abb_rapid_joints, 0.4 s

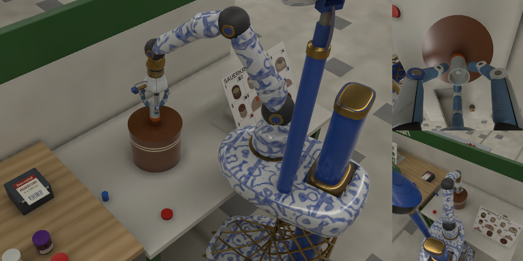R joints -17 25 -9 105 7 49 53, 507 85 264, 2 2 -100, 67 -74 0, 41, tips 0 -28 146, 27 16 147, -22 12 145. Torso joints 583. Base. Camera -305 1113 1381, 38 -62 -69, -84 -54 2
MoveAbsJ [-17.2,25.2,-8.9,104.6,6.6,49.2,52.8], vmax, fine, tool0;
g_MoveTo 40.5;
Set_thumb [0.0,-28.4,146.0];
Set_index [27.4,16.0,146.7];
Set_middle [-21.5,11.9,145.1];
Set_torso [582.8];
Set_base [0.0,0.0,0.0];

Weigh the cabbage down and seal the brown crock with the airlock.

MoveAbsJ [-17.3,24.5,-9.0,104.2,6.4,50.2,53.0], vmax, fine, tool0;
g_MoveTo 45.0;
Set_thumb [0.0,-30.2,147.2];
Set_index [26.8,15.3,146.8];
Set_middle [-25.1,14.8,146.7];
